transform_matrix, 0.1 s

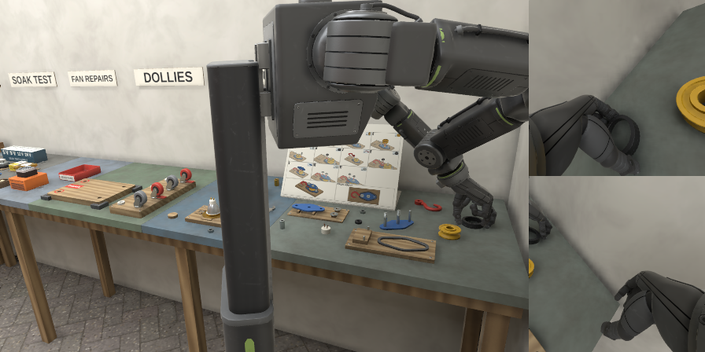R 424 22 139, 0 0 -100, 95 -31 0, 25, tips 12 14 104, 13 65 105, 5 37 62, -8 34 55, -18 32 50. L 591 258 13, 0 0 -100, -76 64 0, 71, tips 13 3 104, 17 -79 107, 3 -82 105, -10 -83 103, -23 -82 89. Base. Camera -100 -743 543, 6 95 -32, 100 -8 -5
right matrix: 0.315 0.949 0.003 0.424 0.949 -0.315 0.002 0.022 0.002 0.002 -1.000 0.139; gripper: 0.025; thumb: 0.012 0.014 0.104; index: 0.013 0.065 0.105; middle: 0.005 0.037 0.062; ring: -0.008 0.034 0.055; little: -0.018 0.032 0.050
left matrix: -0.645 -0.764 0.000 0.591 -0.764 0.645 0.002 0.258 -0.002 0.002 -1.000 0.013; gripper: 0.071; thumb: 0.013 0.003 0.104; index: 0.017 -0.079 0.107; middle: 0.003 -0.082 0.105; ring: -0.010 -0.083 0.103; little: -0.023 -0.082 0.089
base: 0.000 0.000 0.000

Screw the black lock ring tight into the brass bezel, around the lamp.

right matrix: 0.315 0.949 0.002 0.424 0.949 -0.315 0.001 0.021 0.002 0.002 -1.000 0.139; thumb: 0.012 0.014 0.105; ring: -0.008 0.033 0.055; little: -0.018 0.032 0.049
left matrix: -0.645 -0.764 0.000 0.591 -0.764 0.645 0.003 0.258 -0.002 0.002 -1.000 0.013; index: 0.018 -0.082 0.106; little: -0.023 -0.083 0.089
